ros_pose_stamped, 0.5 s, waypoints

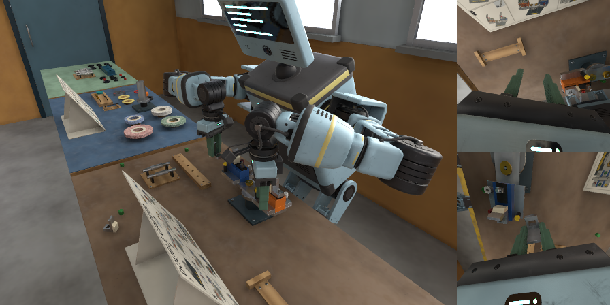R 377 -33 195, 1 0 -100, 94 34 1, 24. L 433 319 229, 1 1 -100, -47 -88 -1, 43. Base. Camera 820 838 701, -44 -77 -47, -86 51 -3
right_pose: {position: {x: 0.3769, y: -0.0328, z: 0.1950}, orientation: {x: 0.574, y: 0.819, z: 0.001, w: 0.005}}
right_gripper: {position: 0.0236}
left_pose: {position: {x: 0.4329, y: 0.3192, z: 0.2288}, orientation: {x: -0.970, y: 0.245, z: -0.005, w: 0.005}}
left_gripper: {position: 0.0426}
base: {forward: 0.0000, left: 0.0000, turn_left: 0.000}

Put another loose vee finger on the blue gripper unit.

right_pose: {position: {x: 0.3057, y: 0.0130, z: 0.2199}, orientation: {x: 0.691, y: 0.723, z: -0.001, w: 0.008}}
right_gripper: {position: 0.0003}
left_pose: {position: {x: 0.4329, y: 0.3195, z: 0.2289}, orientation: {x: -0.970, y: 0.245, z: -0.006, w: 0.004}}
base: {forward: 0.0000, left: 0.0001, turn_left: 0.000}
